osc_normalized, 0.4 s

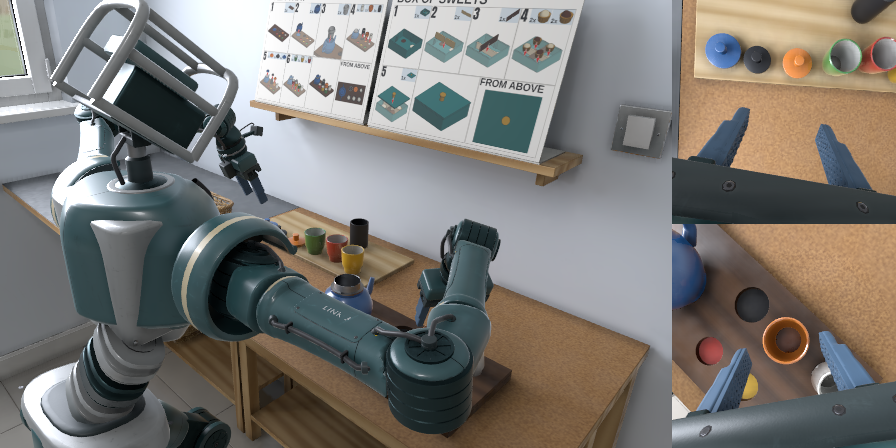R 377 -359 105, 25 34 -90, 80 -59 0, 69. L 429 226 175, 37 -8 -93, -18 -98 1, 68. Base. Camera -341 -761 631, 67 62 -40, 68 -73 1

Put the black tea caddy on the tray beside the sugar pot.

[0.006, 0.005, 0.011, 0.000, 0.000, 0.000, -0.26, 0.000, 0.000, 0.000, 0.000, 0.000, 0.000, -0.23, 0.000, 0.000, 0.000]
